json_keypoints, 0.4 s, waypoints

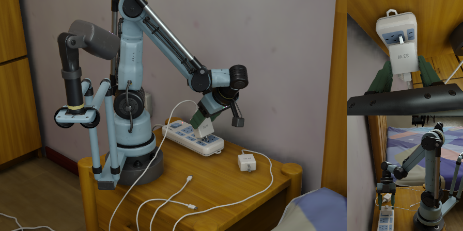R 179 128 575, -46 43 -77, -67 -74 -1, 54. Camera 290 -1325 1284, -12 89 -43, 99 11 -4
{"arm": {"points": [234.5, 76.9, 667.8, 203.4, 155.7, 575.3, 154.2, 101.1, 574.4]}}

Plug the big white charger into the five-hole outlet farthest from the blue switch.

{"arm": {"points": [237.0, 74.9, 667.1, 201.3, 150.2, 575.3, 159.8, 104.1, 574.6]}}
